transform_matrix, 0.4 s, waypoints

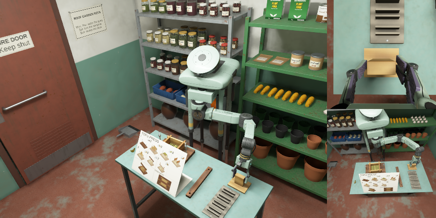R 630 440 869, 29 -6 -96, -21 -98 0, 73. Base. Camera 1753 653 2105, -71 -46 -53, -49 86 -10
matrix: 0.933 -0.215 0.289 0.630 -0.206 -0.977 -0.060 0.440 0.295 -0.004 -0.956 0.869; gripper: 0.073
base: 0.000 0.000 0.000

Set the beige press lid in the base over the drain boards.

matrix: 0.937 -0.206 0.281 0.630 -0.198 -0.979 -0.058 0.440 0.287 -0.002 -0.958 0.870; gripper: 0.050
